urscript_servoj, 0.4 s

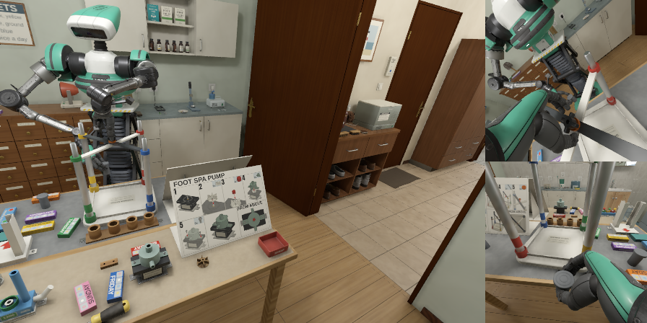R joints 40 44 -100 111 -17 -37 123, 295 20 97, -7 57 -82, 99 12 -1, 21, tips 15 26 124, 24 62 126, 6 63 125, -10 43 56, -22 42 51. L joints 91 16 -99 41 122 -111 -134, 506 149 358, 0 0 -100, 95 31 0, 48, tips 16 -16 124, 24 -78 126, 7 -78 125, -10 -40 61, -22 -40 56. Torso joints 419. Base. Camera 1582 509 772, -88 19 -44, 17 98 8
servoj([0.6926, 0.7627, -1.7498, 1.9326, -0.2941, -0.6426, 2.1504]) # right
rq_move(198) # right
set_thumb([0.015, 0.026, 0.124]) # right
set_index([0.024, 0.062, 0.126]) # right
set_middle([0.006, 0.063, 0.125]) # right
set_ring([-0.010, 0.043, 0.056]) # right
set_little([-0.022, 0.042, 0.051]) # right
servoj([1.5808, 0.2846, -1.7201, 0.7167, 2.1361, -1.9454, -2.3318]) # left
rq_move(129) # left
set_thumb([0.016, -0.016, 0.124]) # left
set_index([0.024, -0.078, 0.126]) # left
set_middle([0.007, -0.078, 0.125]) # left
set_ring([-0.010, -0.040, 0.061]) # left
set_little([-0.022, -0.040, 0.056]) # left
set_torso([0.419])
set_base([0.000, 0.000, 0.0000])

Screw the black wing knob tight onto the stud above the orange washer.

servoj([0.7027, 0.7678, -1.7523, 1.9507, -0.2810, -0.6542, 2.1417]) # right
rq_move(239) # right
set_thumb([0.017, 0.040, 0.121]) # right
set_index([0.022, 0.055, 0.123]) # right
set_middle([0.006, 0.057, 0.123]) # right
set_little([-0.022, 0.042, 0.050]) # right
servoj([1.6047, 0.3755, -1.7413, 0.8176, 2.2401, -1.8293, -2.1192]) # left
rq_move(128) # left
set_thumb([0.015, -0.016, 0.124]) # left
set_index([0.024, -0.079, 0.126]) # left
set_ring([-0.010, -0.040, 0.065]) # left
set_little([-0.022, -0.040, 0.058]) # left
set_torso([0.414])
set_base([0.000, 0.000, 0.0001])
